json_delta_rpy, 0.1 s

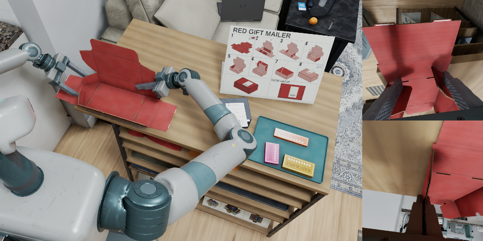R 678 -18 925, 10 83 -54, -99 12 0, 3. L 639 228 892, 7 -64 -76, 100 1 8, 90. Base. Camera -106 -340 2003, 51 9 -85, 21 -98 3

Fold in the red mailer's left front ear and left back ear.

{"right": {"grip": 0.00}, "left": {"position": {"x": -1.4, "y": -9.1, "z": -0.3}, "rotation": {"roll": 0.0, "pitch": 0.0, "yaw": -1.5}, "grip": 0.66}}
